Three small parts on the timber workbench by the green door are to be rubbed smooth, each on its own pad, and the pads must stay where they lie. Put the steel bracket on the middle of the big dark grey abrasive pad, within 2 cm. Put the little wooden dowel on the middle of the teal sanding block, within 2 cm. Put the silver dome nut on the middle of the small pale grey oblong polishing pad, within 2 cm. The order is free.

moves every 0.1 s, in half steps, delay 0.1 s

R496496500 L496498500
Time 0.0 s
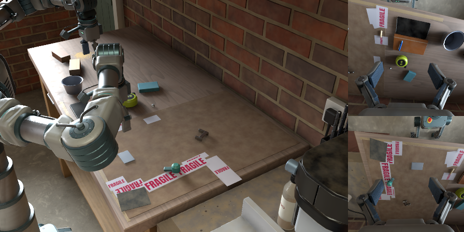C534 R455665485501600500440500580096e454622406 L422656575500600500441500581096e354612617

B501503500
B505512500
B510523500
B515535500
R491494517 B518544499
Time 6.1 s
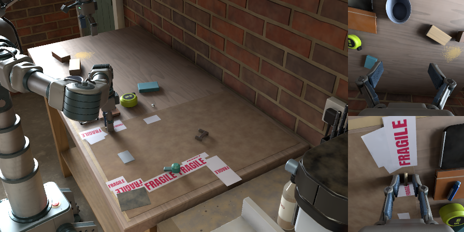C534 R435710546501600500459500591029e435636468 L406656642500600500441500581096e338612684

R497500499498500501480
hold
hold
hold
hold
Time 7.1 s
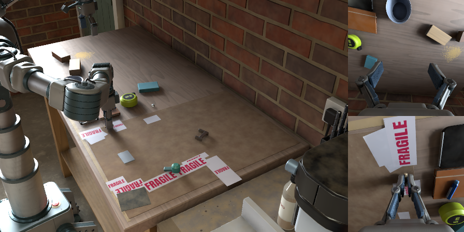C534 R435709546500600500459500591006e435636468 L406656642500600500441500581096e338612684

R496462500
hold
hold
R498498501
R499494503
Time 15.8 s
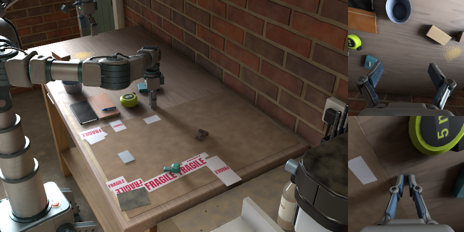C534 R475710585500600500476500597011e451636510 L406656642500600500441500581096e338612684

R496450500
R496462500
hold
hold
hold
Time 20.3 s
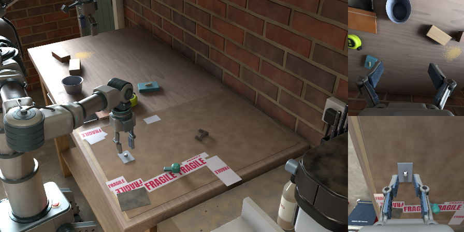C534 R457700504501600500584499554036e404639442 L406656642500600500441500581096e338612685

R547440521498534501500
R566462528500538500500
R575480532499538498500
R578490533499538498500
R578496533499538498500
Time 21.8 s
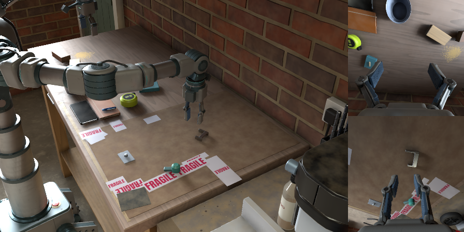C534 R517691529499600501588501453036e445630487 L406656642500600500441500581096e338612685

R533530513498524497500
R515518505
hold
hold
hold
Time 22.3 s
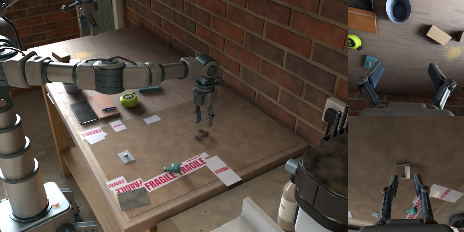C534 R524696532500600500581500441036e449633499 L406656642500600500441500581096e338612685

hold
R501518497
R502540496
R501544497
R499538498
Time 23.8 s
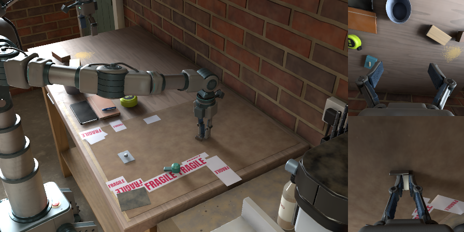C534 R525709531501600500581499441012e450639502 L406656642500600500441500581096e338612685

hold
R496492500
R496482500
R495466499
R493450500
R493454500
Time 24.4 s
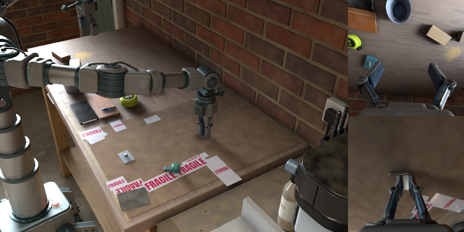C534 R525706531501600500581499441012e450638501 L406656642500600500441500581096e338612685

R495474499
hold
R497496502
hold
hold
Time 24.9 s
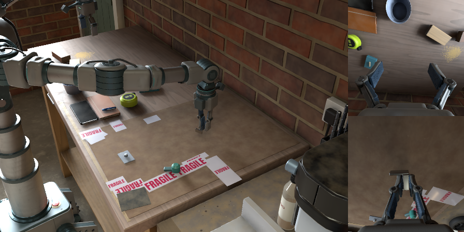C534 R525700531501600500581499441012e450635501 L406656642500600500441500581096e338612685

hold
R493494500
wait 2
R496496500
hold
R495492499e505494513
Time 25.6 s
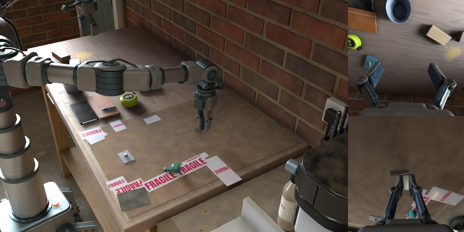C534 R525700531501600500581499441012e449635500 L406656642500600500441500581096e338612685

R486474488
R475454473
R459448450501500502500
R446452432
R438468418
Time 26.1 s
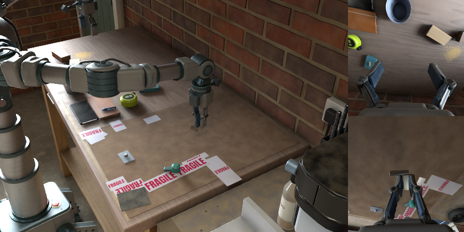C534 R519692523501600499581499441012e446631490 L406656642500600500441500581096e338612685

R435484413
R434494412
R435496413
R435496413
R434496412
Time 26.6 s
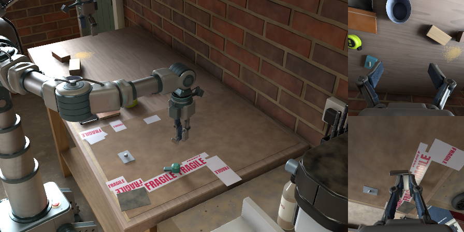C534 R503689499501600500581499441012e432632464 L406656642500600500441500581096e338612685

R435496413
R435496413
R435496413499500503500e434524455
R435498413e434528460
R435500413
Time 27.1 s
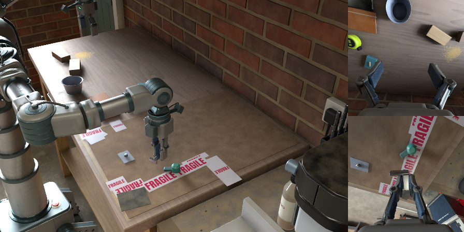C534 R486689475501600500581499441012e412637446 L406656642500600500441500581096e338613685

R437506414501500502500
R442524423
R450542435
R467544459e469516491
R481538476
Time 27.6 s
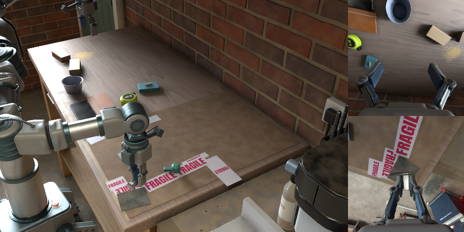C534 R471696454499600500581501441012e393642438 L406656642500600500441500581096e338612685

R492520491
R495504499
hold
hold
hold
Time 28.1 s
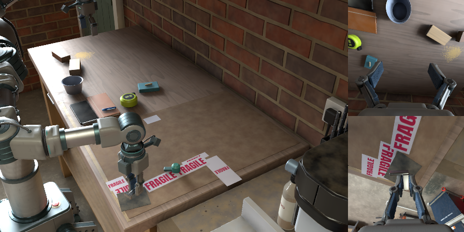C534 R470701452500600500581500441012e390644437 L406656642500600500441500581096e338613685

hold
R500496500
R501496502
hold
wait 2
R497516499
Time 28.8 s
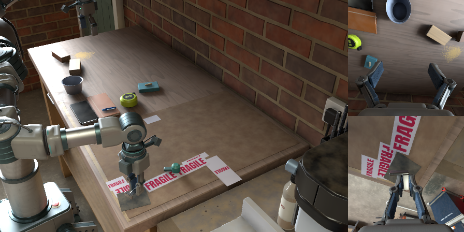C534 R471701452499600500581500441012e391644437 L406656642500600500441500581096e338613685

R497534499
R499534498499500498500
R499524498
R497510499
R496498500502500499510
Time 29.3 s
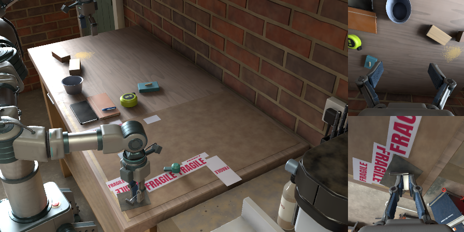C534 R471708452500600499581500441012e392644437 L406656642500600500441500581096e338613685

R497496502
R498494501500500500500
R498492501
hold
hold
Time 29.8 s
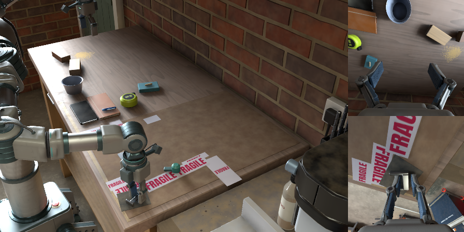C534 R471708452500600500581500441022e392644437 L406656642500600500441500581096e338613685

hold
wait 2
R497468499
R496438500500500500537e497500499
R484416507e492502498
R471406515e486502497
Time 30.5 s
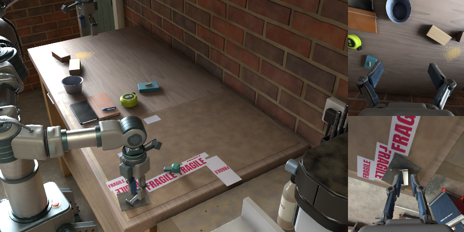C534 R471702452500600500581500441023e391644437 L406656642500600500441500581096e338613685

R453412526e474494492
R438430532500500500500e466482490
R440448529e463470489
R455464522e472468491
R473482514
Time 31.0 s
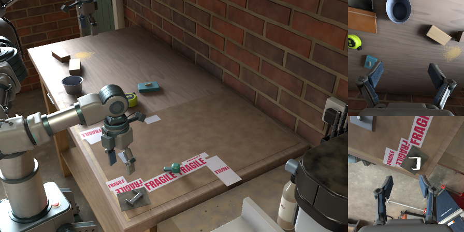C534 R460683457501600499581499441059e382641435 L406656642500600500441500581096e338612685

R490492506
hold
hold
hold
hold
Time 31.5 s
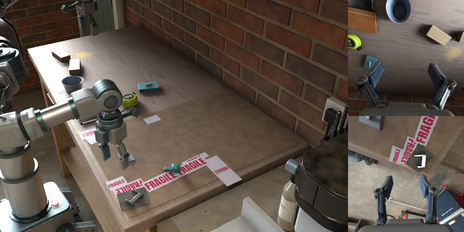C534 R456680460500600500581500441059e380639434 L406656642500600500441500581096e338613685

hold
hold
hold
hold
hold
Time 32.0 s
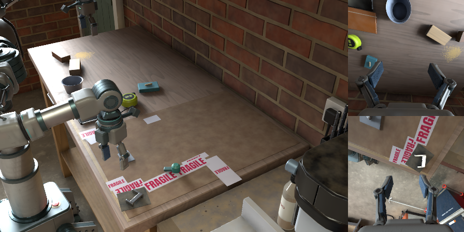C534 R456680460500600500581500441059e380639434 L406656642500600500441500581096e338613685

hold
hold
hold
hold
hold
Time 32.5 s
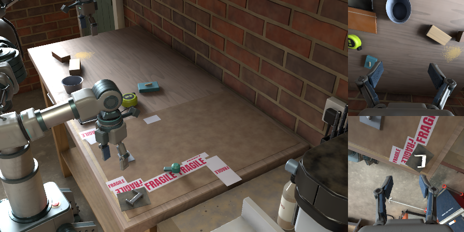C534 R456680460500600500581500441059e380639434 L406656642500600500441500581096e338613685

done
